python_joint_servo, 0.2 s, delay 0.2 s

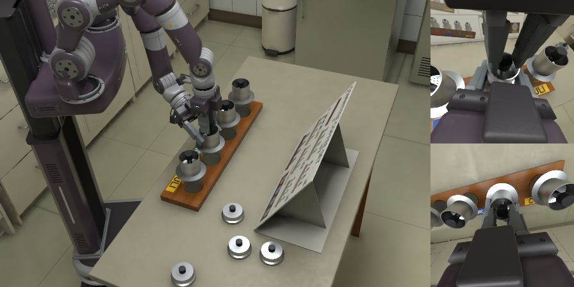R joints 6 20 36 98 0 26 23, 415 -224 160, 0 0 -100, -48 -87 0, 31. L joints -49 42 51 77 0 -54 0, 415 -223 120, 58 -68 -45, -76 -65 0, 59. Torso joints 832. Base. Camera 483 -1380 1137, -3 74 -67, 100 -2 -7
right.servo_j([0.097, 0.350, 0.633, 1.710, 0.004, 0.445, 0.406])
right.gripper.move(0.031)
left.servo_j([-0.859, 0.725, 0.896, 1.349, -0.005, -0.938, 0.000])
left.gripper.move(0.059)
torso.move(0.832)
base.move(0.000, 0.000, 0.000)

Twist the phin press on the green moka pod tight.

right.servo_j([0.098, 0.352, 0.632, 1.708, 0.010, 0.451, -0.491])
left.servo_j([-0.859, 0.725, 0.897, 1.348, -0.005, -0.940, 0.000])
left.gripper.move(0.051)
